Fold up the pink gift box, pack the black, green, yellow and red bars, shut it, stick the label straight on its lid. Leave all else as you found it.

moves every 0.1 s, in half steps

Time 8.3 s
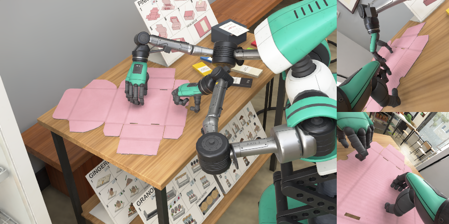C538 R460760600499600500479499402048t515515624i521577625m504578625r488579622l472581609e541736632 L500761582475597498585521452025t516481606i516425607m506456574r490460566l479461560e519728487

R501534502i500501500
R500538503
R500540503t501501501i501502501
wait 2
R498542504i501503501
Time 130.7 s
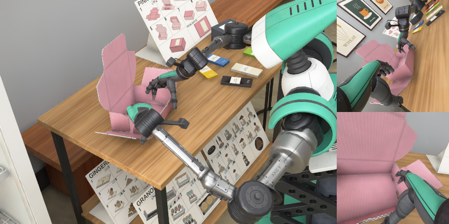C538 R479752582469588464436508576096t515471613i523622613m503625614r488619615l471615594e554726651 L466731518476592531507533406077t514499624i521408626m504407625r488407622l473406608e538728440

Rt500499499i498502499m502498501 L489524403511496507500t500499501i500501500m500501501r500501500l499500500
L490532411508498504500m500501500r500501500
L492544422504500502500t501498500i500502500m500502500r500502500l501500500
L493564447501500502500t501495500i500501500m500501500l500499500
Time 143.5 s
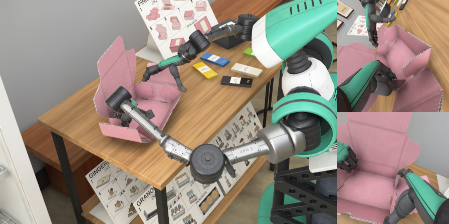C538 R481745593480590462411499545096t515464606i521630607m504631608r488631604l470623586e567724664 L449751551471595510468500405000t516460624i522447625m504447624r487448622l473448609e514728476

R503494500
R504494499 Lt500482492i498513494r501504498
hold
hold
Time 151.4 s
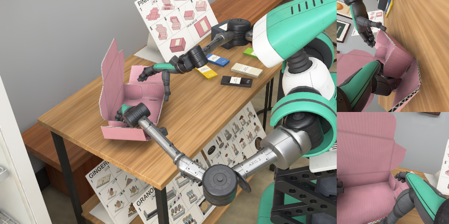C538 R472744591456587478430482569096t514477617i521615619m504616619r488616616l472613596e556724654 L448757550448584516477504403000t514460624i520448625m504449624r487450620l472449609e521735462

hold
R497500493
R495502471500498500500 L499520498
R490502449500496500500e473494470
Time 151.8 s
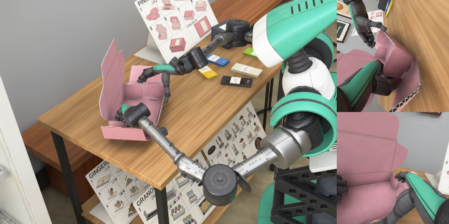C538 R471744587456587478429482568096t515478617i521615619m504616619r488616616l472613596e555724653 L448757550448584516477504403000t514460624i520448625m504449624r487450620l472449609e521735462

R488502440499494498500 Lt510470485l501501500
R487500442499494498500t502500501
R488502440500494500500t500500501
R486504444500496500500t503501501
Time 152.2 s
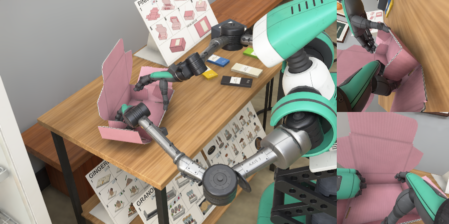C538 R470744574457587475426482565096t511476617i521615619m504616619r488616616l472613596e549723645 L448757550448584516477504403000t514460624i520448625m504449624r487450620l473450609e521735462

R483506457500498500500
R480508472t506503501e486494476 L499522498
R476508486t506504501
R474510493t507504501
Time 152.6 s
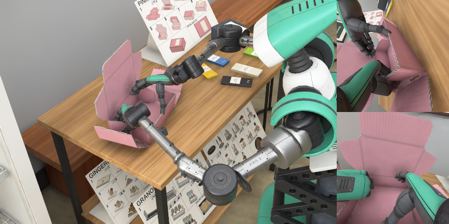C538 R467743569459587474425483564096t511478617i521615619m504616619r488616616l472613596e546722640 L448757550448584516477504403000t514460624i520448625m504449624r487450620l473450609e521735462

R472514494t508503501
R475514494t508502501
Rt508501501 L499524498m500505498l500502499
Rt510502501
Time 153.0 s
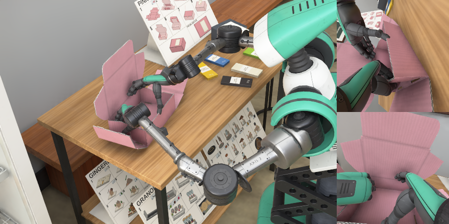C538 R464743569459587473424484563096t511478617i520614619m504615619r488616616l472613596e545722639 L448757550448584516477504403000t514460624i520448625m504448624r487450620l472450609e521735462

R488514497t511502501
Rt512502501 Lt505468483i499517492m501507496r501501500l501501500
L499522498t505469484i499516492
Rt513502501i501502499m500501500 L500520497t505471486i499515493m501506497
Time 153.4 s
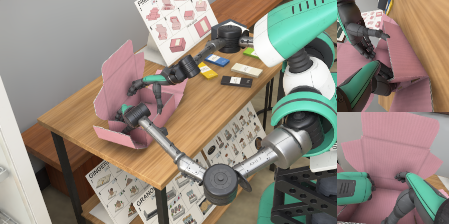C538 R464743569459587473424484563096t511478617i520614619m504615619r488616616l472613596e545722639 L448757550448584516477504403000t514461624i525449625m504449624r488449620l472450609e521735462

Rt514502501 L500516497498504497500t505471486i496514493
L499514496499508496500t505471486i493512494
L499512493499512496500t506472487i494513494
Rm500501500 L500510487499516498500
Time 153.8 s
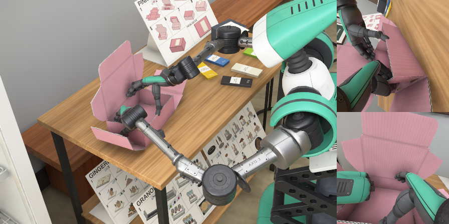C538 R464744568459587473424484563096t517477617i522615619m504616620r488616616l472613596e545722638 L448757548450584518471503404000t511460623i519447625m504448625r488449621l472450609e521735462

Rt508503501i500502498 L499510483499522498500
Rt507504501i500503498 L495510481500522497500
L495510484500520497500
Rt505504501 L497510490t509474488i501516493r500501500l500501500
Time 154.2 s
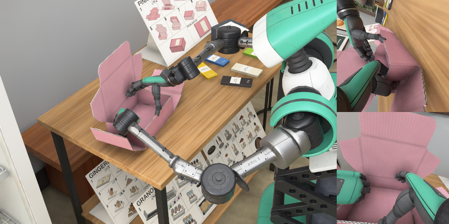C538 R464744568459587474424483563096t519478617i522616618m504616620r488616616l472613596e545722638 L447757545453584526458504409000t511460623i519447625m504448625r488449621l472450609e520735464

R494508502501504502500
Rt503504501i499501500
L502510499
L502510499500502500500t509477490i500512494m500505497l499500500
Rt502503502i500500501 L503510500501502504500t509482493i500510496m500504498
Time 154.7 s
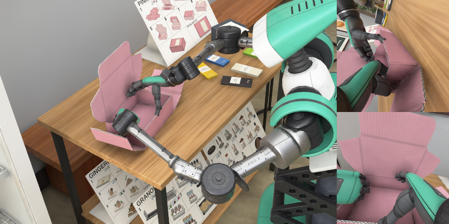C538 R464744568459587473424483563096t519478617i521617618m504616620r488616616l472613596e545722638 L447757545453584526458504410000t511460623i521447625m504448625r488449621l471450609e520735464

Rt501503502 L504508499502500506500t508485495i500508497m500503499
Rt502503502 L504508499503500507500t508487496i499507498m501502499r499500500
Rt500504502i500501499 L504508499502500509500t507488496i499506498l501500500
L504506499502500509500t506489497
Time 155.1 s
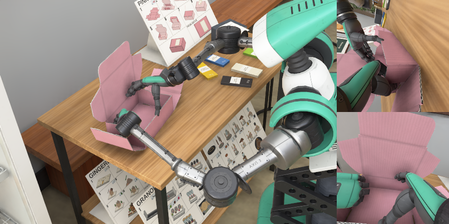C538 R463744568458587474425483564096t518477617i521614620m504616620r488616616l472613596e545722638 L447757545447580528458503409000t513461624i521447626m504448625r487449621l471450610e522737461

Rt499505501i500502498 L504506499503502507500t505490497i500505498m500502499r501501500l502500500
Rt499506502 Lt504491497m500501499
hold
Ri500500501 Li499504498
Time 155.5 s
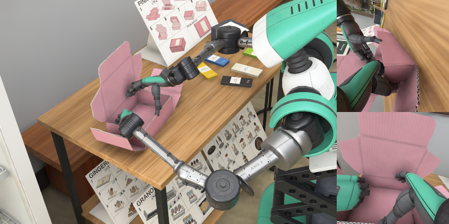C538 R463744568459587473425484564096t517478617i521616618m504616620r488616616l472613596e545722638 L447757545444578529457503410000t514462624i522447625m504448625r488449621l473450610e523737460

Lt504491497
L502504499500500500500
L500504497502500503500
Ri500500499 L499504496503500507500t503492498
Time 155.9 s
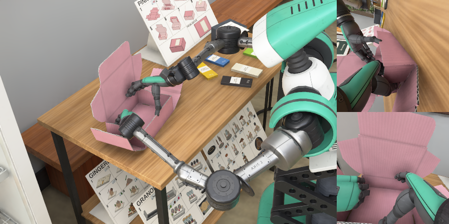C538 R463744568459587473425484564096t517478617i521615619m504616620r488616616l472613596e545722638 L447757545444577530457503410000t514461624i521447625m504448625r488449621l473450610e524738459

L499504496503498507500
L499504496503498507500
Rt500506502 L498504494505500509500
L498504494505500509500
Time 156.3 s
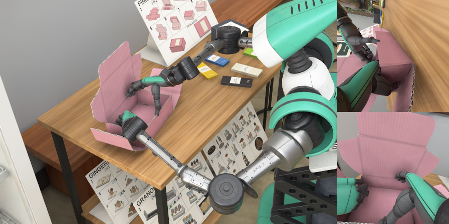C538 R463744568459587473425484564096t518478617i521615618m504616620r488616616l472613596e545722638 L447758544439572531457503410000t514461624i521447625m504447625r488448622l472449610e526739457

hold
Rt499505502 L499502498
hold
hold
L499504498t502492497i500504499l501502499
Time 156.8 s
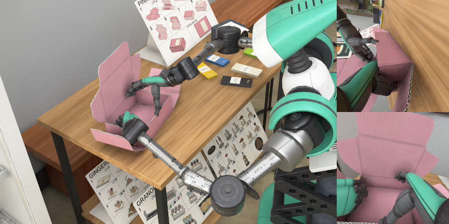C538 R463744568458587474425484564096t518478617i521615618m504616620r488616616l472613596e545722638 L446757544437571532457503410000t514461624i521447625m504447625r488448622l472449610e526739456

L499508498502500503500
L499512498504498505500
Rt499504502 L499514498504498505500
L499514498502500503500
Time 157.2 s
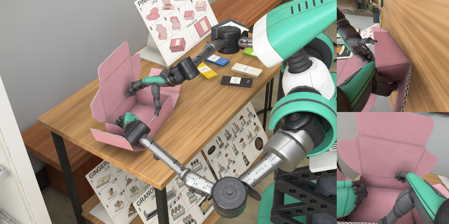C538 R463744568458587474425484564096t518478618i521615618m504616620r488616616l472613596e545722638 L446758544435568533458504409000t514461624i521447625m504447625r488448622l471449610e527740455

L499514498501500502500
L499514498
Lt502492498i500503499l504502499
L497516500
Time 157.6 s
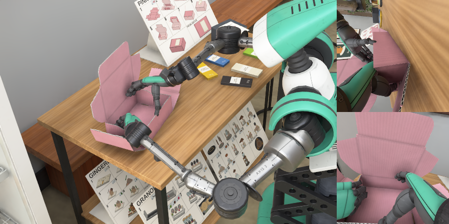C538 R463744568458587474425484564096t518478618i521615618m504616620r488616616l472613596e545722638 L446758544434567533458503409000t513462624i521447625m504447625r488448622l471449610e528741455

Rt498504502
hold
Ll501501499
Rt497504501
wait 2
Rt497504501 Lt504490497i500505498m500502499l502501500
L497518500t504488496m500503499
L497520500
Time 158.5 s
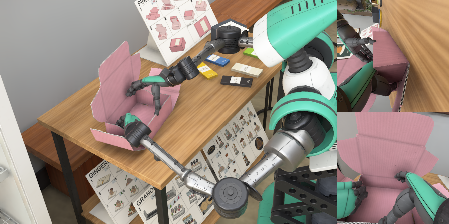C538 R463744568458587474425484564096t517479618i521615618m504616620r488616616l472613596e545723638 L446759544434568533458504409000t513461624i522447625m504448625r488448622l473448610e528741455

L497522500r500502499l501501499
Rt497503501
hold
L497524500i499506498l500500499
Rt497502501
hold
Ll500499501
hold
R497502502t497502501
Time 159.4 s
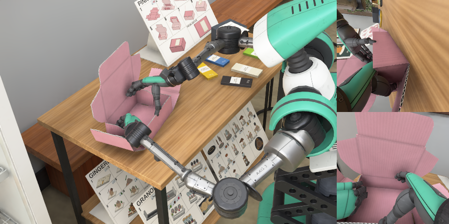C538 R463744568458587474425483564096t517478618i521615618m504616620r488616616l472613596e545723638 L446759544434568533458504409000t512461624i521447625m504447625r487448622l472447609e528741455

R501484502
R507466505506496501500 Ll501501500
R511464514513484497500t500499500
R514472524519474495500
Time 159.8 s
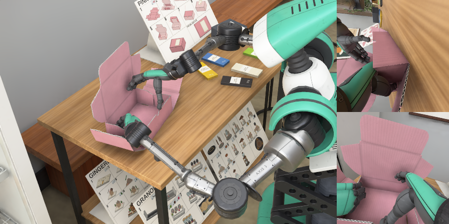C538 R466738571461589477421480557096t515479618i521615618m504616620r488616616l472613596e545720639 L446759544435568533458504409000t512461624i521447625m504447625r487448622l473447610e528741455

R515478529521470494500t501498499
R515480529521470494500e524476537
R515480529522472493500
R517480530522472493500
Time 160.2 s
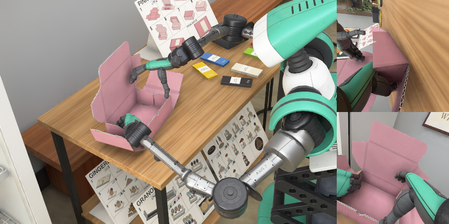C538 R470733577469594484409476535096t515478618i521615618m504616620r488616616l472613596e550715647 L446759544434568533458504409000t512461624i521447625m504447625r487448622l473447610e528741455

R517482530521470494500
R514482530521470494500
R514480530522470493500
R515480529522470493500
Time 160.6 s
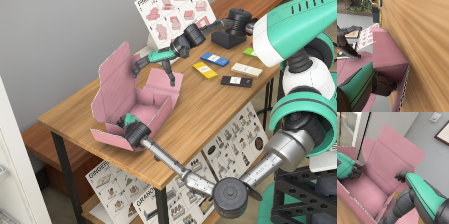C538 R474729584476597493403477510096t515478618i521615618m504616620r488616616l472613596e555712653 L446759544435568533458504409000t512461624i521447625m504447625r487448622l473447610e528741455

R518482529521472494500
R518480529521472494500
R515480529521470494500
R513484526519474495500e518486516
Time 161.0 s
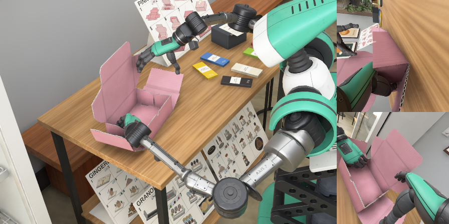C538 R479724591480598503403481486096t515478618i521615618m504616620r488616616l472613596e560710657 L446759544435568533458504409000t512461624i521447625m504447625r487448622l473447610e528741455

R507492515512486496500e513484510
Re505492503
R496500498500500500500
R496504498
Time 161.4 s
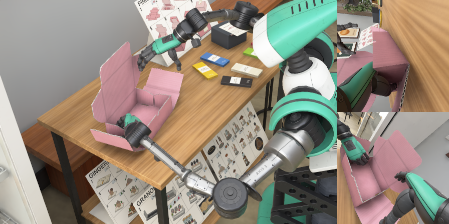C538 R480723592481598506403482481096t515478618i521615618m504616620r488616616l472613596e561708658 L446759544435568533458504409000t512461624i521447625m504447625r487448622l473447610e528741455

hold
L497524500
hold
R494504499
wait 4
Rt500502501i500498502m500499501
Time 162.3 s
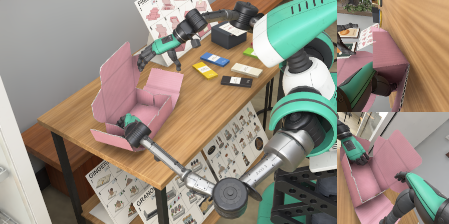C538 R479724592481598506403482482096t515478618i521615618m504616620r488616616l472613596e561708658 L447759544435568533458504409000t512461624i521447625m504447625r487448622l473447610e528741455

Rt500505503i500495504m500496502r500498501l500499501
Rt500509505i500490506m500493504r500495503l500497503
Rt500509505i500492504m500492505r500492505l500495504
Rt500506503m500494503r500493504l500493505
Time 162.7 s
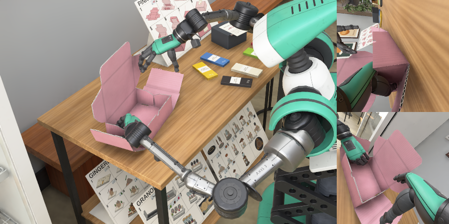C538 R479724592481598506403482482096t515486622i521607624m504610624r488611619l472610599e561708658 L447759544435568533458504409000t512461624i521447625m504447625r487448622l473447610e528741455

Rt500502501l500495504
hold
hold
L497522500t504485495i499508497l500501499
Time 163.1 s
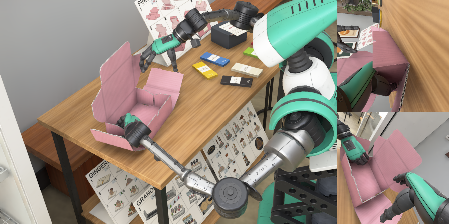C538 R479724592481598506403482482096t515488623i521606624m504607625r488607621l472603603e561708658 L447759544435568533458504409000t512461624i521447625m504447625r487448622l473447609e528741455

L496518501502500506500t505482493i499510496m500504498
L496514501503500507500
L494512499505500509500t505482493
Lt504482493
